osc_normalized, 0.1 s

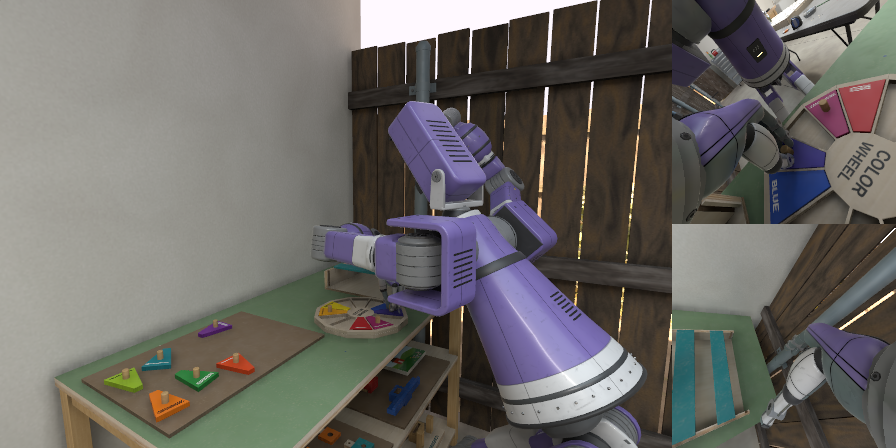R 474 -409 436, 0 0 -100, 87 -50 0, 96, tips 15 -12 123, 21 106 124, 4 106 125, -13 107 122. L 384 -83 40, -5 -1 -100, 99 -12 -5, 8, tips 15 -33 124, 24 -56 125, 6 -55 126, -10 -40 63. Base. Camera -342 800 469, 74 -66 -14, -67 -74 -2

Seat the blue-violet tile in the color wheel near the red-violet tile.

[0.000, 0.000, 0.000, 0.000, 0.000, 0.000, -1.00, 0.000, 0.000, 0.000, 0.000, 0.000, 0.000, 0.000, 0.000, 0.000, 0.000, 0.000, 0.000, 0.000, 0.000, 0.000, 0.000, 0.000, 0.000, 0.92, 0.000, 0.000, 0.000, 0.000, 0.000, 0.000, 0.000, 0.000, 0.000, 0.000, 0.000, 0.000, 0.000, 0.000, 0.000]
